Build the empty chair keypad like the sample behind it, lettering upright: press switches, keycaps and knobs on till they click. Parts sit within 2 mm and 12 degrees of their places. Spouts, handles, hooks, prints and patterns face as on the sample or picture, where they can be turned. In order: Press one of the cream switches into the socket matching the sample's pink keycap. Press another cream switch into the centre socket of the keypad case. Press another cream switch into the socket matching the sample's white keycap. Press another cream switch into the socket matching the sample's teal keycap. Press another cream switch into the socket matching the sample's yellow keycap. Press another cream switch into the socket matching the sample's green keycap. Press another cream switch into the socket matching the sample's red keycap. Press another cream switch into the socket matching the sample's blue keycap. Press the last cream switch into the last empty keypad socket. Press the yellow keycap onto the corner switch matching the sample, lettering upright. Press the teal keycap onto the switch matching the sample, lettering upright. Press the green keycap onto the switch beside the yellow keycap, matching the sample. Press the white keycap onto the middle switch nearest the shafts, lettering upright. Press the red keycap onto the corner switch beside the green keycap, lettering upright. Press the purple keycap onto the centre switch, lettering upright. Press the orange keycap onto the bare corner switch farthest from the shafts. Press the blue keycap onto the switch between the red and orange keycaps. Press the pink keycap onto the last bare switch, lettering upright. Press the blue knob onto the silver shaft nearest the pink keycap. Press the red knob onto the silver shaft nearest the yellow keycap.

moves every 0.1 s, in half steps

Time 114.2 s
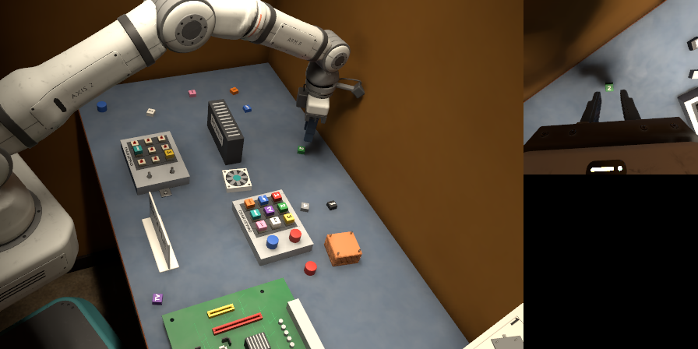C546 R556704487499600500491500400032e482610444

R511536504501506498500
R503516502
hold
R498498499500500500500
hold
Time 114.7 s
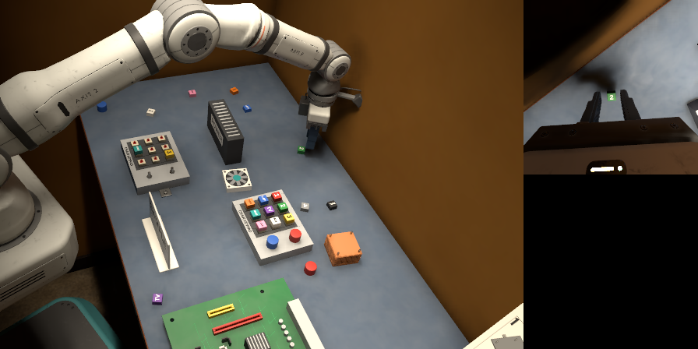C546 R558708488500600500488500401032e484614445

hold
R483510501
R470520503
R476528502
R491530499
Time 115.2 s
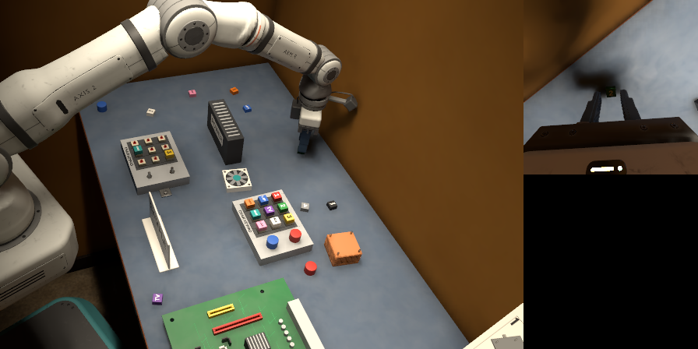C546 R553713488500600500488500401032e482612446

R498528499
R500516500
R500506500
hold
R500500500500500500468
